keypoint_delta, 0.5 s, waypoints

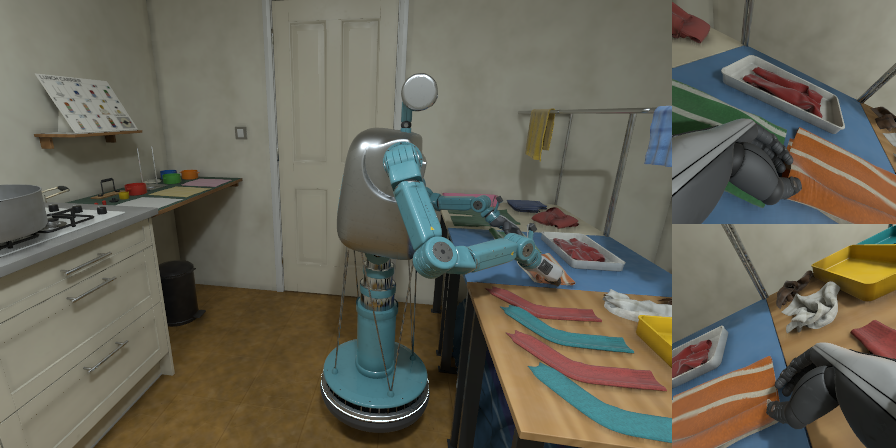R 678 497 1094, 34 52 79, 73 38 -56, 20, tips 15 29 124, 21 64 125, 4 64 125. L 729 499 1382, 4 52 -85, -89 -38 -27, 19, tips 15 -29 124, 21 -64 125, 4 -64 125. Base. Camera 1322, 0 29 96, 100 0 0

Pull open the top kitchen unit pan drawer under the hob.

R477442484503501498497498503t500501500i500500500m500500499 L486443525503501501495498498t500499500i500501500m500500500
